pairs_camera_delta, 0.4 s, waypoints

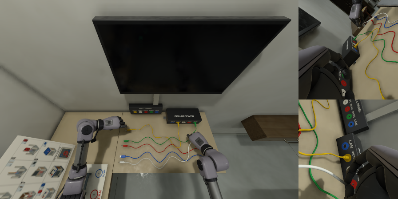R 310 272 704, 29 15 95, -65 -69 31, 0, tips 14 39 108, 21 54 110, 5 45 63, -12 43 56, -28 40 51. L -190 183 685, 27 27 93, -95 24 20, 10, tips 16 -29 108, 22 -64 109, 5 -43 74, -11 -40 66, -27 -38 59. Base. Head 0 55. Camera 809, 0 -57 -82

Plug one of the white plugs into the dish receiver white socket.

R: position x=-21 y=-22 z=+48 rotation rx=-2.5 ry=-15.3 rz=-14.5 thumb thumb_x=+4 thumb_y=+11 thumb_z=-6 index index_x=-1 index_y=-12 index_z=-8 middle middle_x=+0 middle_y=+0 middle_z=+0 ring ring_x=+0 ring_y=-1 ring_z=+1 little little_x=+0 little_y=-1 little_z=+1 | L: position x=+0 y=+0 z=+0 grip=+1 thumb thumb_x=+0 thumb_y=+0 thumb_z=+0 index index_x=+0 index_y=+0 index_z=+0 middle middle_x=+0 middle_y=+0 middle_z=+0 ring ring_x=+0 ring_y=+0 ring_z=+0 little little_x=+0 little_y=+0 little_z=+0 | base forward=+0 left=+0 turn_left=+0.0
